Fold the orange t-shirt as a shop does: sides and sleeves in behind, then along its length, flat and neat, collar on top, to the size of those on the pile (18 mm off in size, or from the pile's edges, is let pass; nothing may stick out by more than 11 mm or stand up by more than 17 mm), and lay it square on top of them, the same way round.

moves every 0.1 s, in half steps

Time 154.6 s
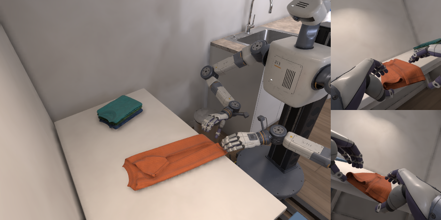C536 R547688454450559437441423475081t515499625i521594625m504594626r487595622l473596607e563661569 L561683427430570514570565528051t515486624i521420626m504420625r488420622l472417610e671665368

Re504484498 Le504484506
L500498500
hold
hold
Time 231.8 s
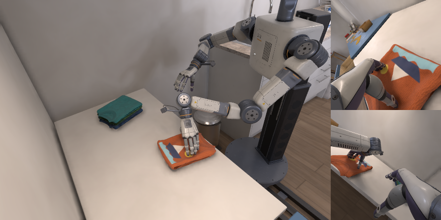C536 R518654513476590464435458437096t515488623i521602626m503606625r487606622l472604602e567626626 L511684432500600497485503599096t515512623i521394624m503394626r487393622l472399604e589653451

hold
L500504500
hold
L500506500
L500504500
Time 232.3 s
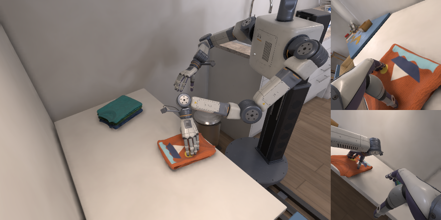C536 R518654513476590464435458437096t515488623i521602626m503606625r487606622l472604602e567626626 L511685432500600497485503599096t515512623i521394624m503394626r487393622l472399604e589653451

L500506500
Lt501500500
L500504500m501499500
Lt501500500
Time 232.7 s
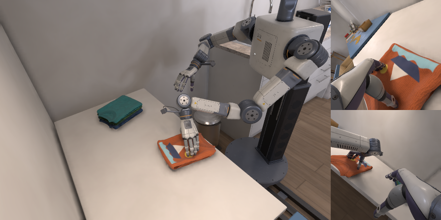C536 R518654513476590464435458437096t515488623i521602626m503606625r487606622l472604602e567626626 L511686432500600497485503599096t515512623i521394624m504394626r487393622l472399604e589653451

L500504500
L500504498500504500500
L498504498500514500500
L494502498500520500500
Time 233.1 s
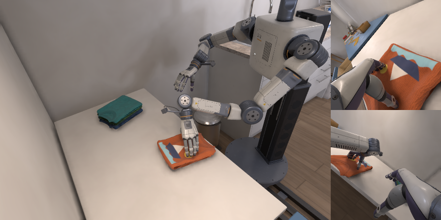C536 R518654513476590464435458437096t515488623i521602626m503606625r487606622l472604602e567626626 L511686432500600497491503600096t516513623i521394624m504394625r487393622l472399604e590654450

L492504498500524500500
L490504498500526500500m500500499
L488504499500526500500t499499500
L486504497500528500500
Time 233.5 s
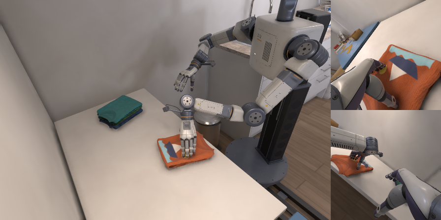C536 R519654513476590464435458437096t515488623i521602626m503606625r487606622l472604602e567626626 L509686432499600497508503600096t516513623i521394624m504393625r487393622l472399604e592655448

L486504497500528500500
L486502497500528500500
L488502497500530500500t499498501m500500501
L488504497500532500500t499497501
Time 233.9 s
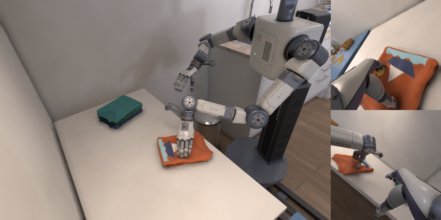C536 R518654513476590464435458437096t515488623i521602626m503606625r487606622l472604602e567626626 L506687431499600498529502596096t516514622i521394624m504393625r487393622l472399604e594656444

L490504496500530500500
L492504496498530500500t499497500
L496504498498532500500t499497500
L498504500500534500500t499497500
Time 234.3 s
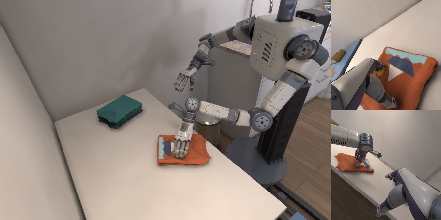C536 R518654513476590464435458437096t515488623i521602626m503606625r487606622l472604602e567626626 L504687431499600497549503587096t516512622i521394624m504393625r487393622l472399604e597657440

L500504500500534500500t499496501
L502506500500532500500t498496501
L502506500500534500500t498496501
L500504502500534500500t498497500
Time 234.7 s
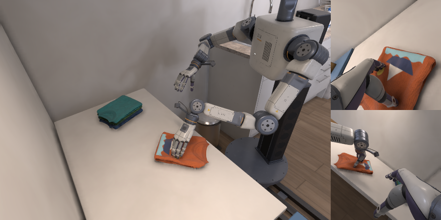C536 R519654513476590464435458437096t515488623i521602626m503606625r487606622l472604602e567626626 L505687431498600498568503573096t516509623i521394624m504393625r487393622l472399604e602659435

L500504502500536500500t498498500
L500506504500536500500
L500506504500536500500m501501500
L498504508500536500500
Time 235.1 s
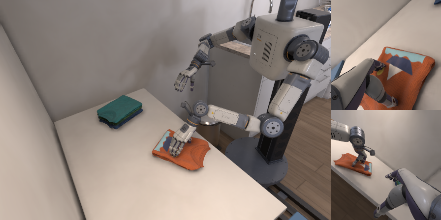C536 R519654513476590464435458437096t515488623i521602626m503606625r487606622l472604602e567626626 L504687432498600498584503554096t515509623i521394624m504393625r487393622l472399604e605659430

L498506508500536500500
L498506508500536502500
L498506508500536502500
L498506510500536500500
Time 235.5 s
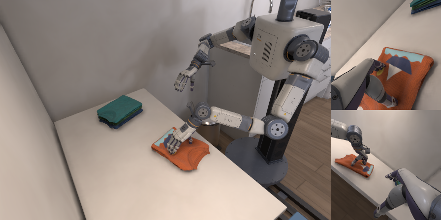C536 R519654513476590464435458437096t515488623i521602626m503606625r487606622l472604602e567626626 L504687434497600499595503532096t515509623i521394624m504394625r487393622l472398604e607658426

L496504510500536500500
L497506512502538500500
L497506512502536500500
L497504512500536500500
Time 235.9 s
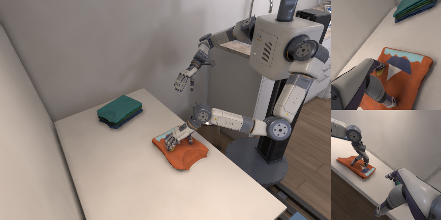C536 R519654513476590464435458437096t515488623i521602626m503606625r487606622l472604602e567626626 L503687437497600500600503507096t515509623i521394624m504394625r487393622l472398604e608656421

L495504512500536500500
L495506512500536500500
L495506512500536500500
L495506514500536500500
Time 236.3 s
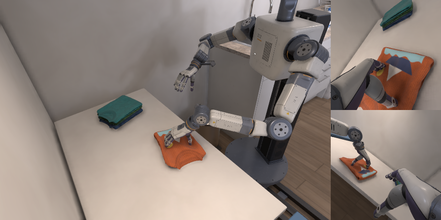C536 R519654513476590464435458437096t515488623i521602626m503606625r487606622l472604602e567626626 L502687439498600500598502482096t515510623i521394624m504394625r487393622l472398604e606653418

L495504514502536502500
L495506514502536500500
L495506512500536500500m500500501
L495506512500534500500t500498501
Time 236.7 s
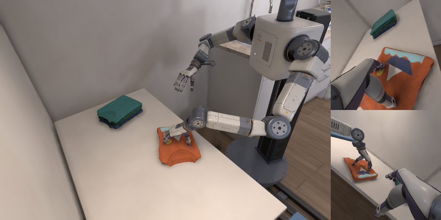C536 R519654513476590464435458437096t515488623i521602626m503606625r487606622l472604602e567626626 L501687442497600501591503458096t515510623i521394624m504394626r487393622l472398603e604650417

L495504512502534500500
L495506514502534500500
L495504514500534500500
L495506514500534500500m500499499
